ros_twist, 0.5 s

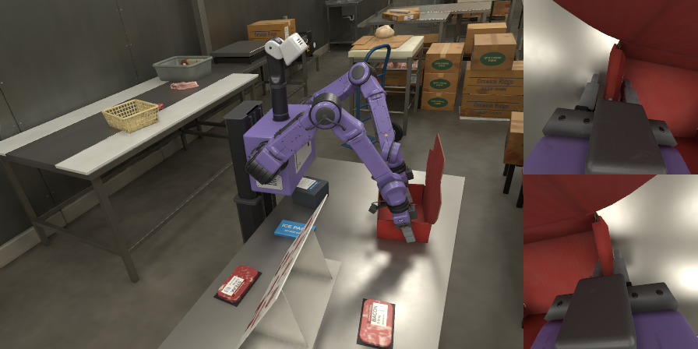R 549 -156 19, 34 4 -94, 12 -99 1, 13. L 522 84 27, 36 3 -93, 12 -99 1, 41. Base. Camera 571 -1236 883, -40 77 -49, 91 40 -12

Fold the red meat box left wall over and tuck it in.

right_twist: {linear: {x: 0.000, y: 0.000, z: 0.000}, angular: {x: 0.00, y: 0.00, z: 0.00}}
right_gripper: {position: 0.004}
left_twist: {linear: {x: 0.000, y: 0.000, z: 0.000}, angular: {x: 0.00, y: 0.00, z: 0.00}}
left_gripper: {position: 0.000}
cmd_vel: {linear: {x: 0.000, y: 0.000}, angular: {z: 0.002}}
